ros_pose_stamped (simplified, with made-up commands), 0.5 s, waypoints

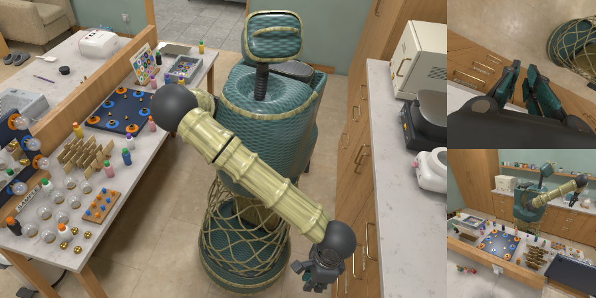R 488 383 152, 0 0 -100, -91 -41 0, 16. Base. Camera 930 322 1015, -63 -33 -70, -48 88 2
pose: {position: {x: 0.4877, y: 0.3833, z: 0.1518}, orientation: {x: 0.838, y: -0.545, z: 0.000, w: 0.001}}
gripper: {position: 0.0164}
base: {forward: 0.0000, left: 0.0000, turn_left: 0.000}

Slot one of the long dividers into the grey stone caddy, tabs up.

pose: {position: {x: 0.4877, y: 0.3831, z: 0.1519}, orientation: {x: 0.838, y: -0.545, z: 0.000, w: 0.001}}
base: {forward: 0.0885, left: 0.0001, turn_left: 0.001}
